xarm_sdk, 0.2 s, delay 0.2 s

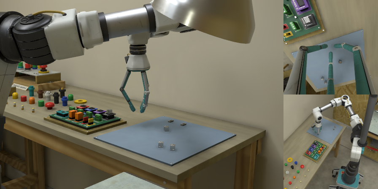R 511 -256 65, 5 -1 -100, 45 -89 3, 26, tips 0 -20 200, 17 10 199, -17 10 199. Base. Camera -681 -868 418, 87 44 -22, 45 -89 2
arm.set_servo_cartesian([511.1, -256.1, 65.2, 178.1, -2.2, 26.9])
arm.set_gripper_position(128)
arm.move_thumb(0.0, -19.5, 199.8)
arm.move_index(17.2, 9.7, 199.2)
arm.move_middle(-16.7, 9.7, 199.5)
base.move(0.0, 0.0, 0.0)

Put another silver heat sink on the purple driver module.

arm.set_servo_cartesian([504.1, -350.4, 47.1, 180.1, -0.5, -10.1])
arm.move_thumb(0.0, -19.6, 199.4)
arm.move_index(16.8, 9.4, 199.1)
arm.move_middle(-16.5, 9.7, 199.5)
base.move(-0.1, 0.1, 0.0)
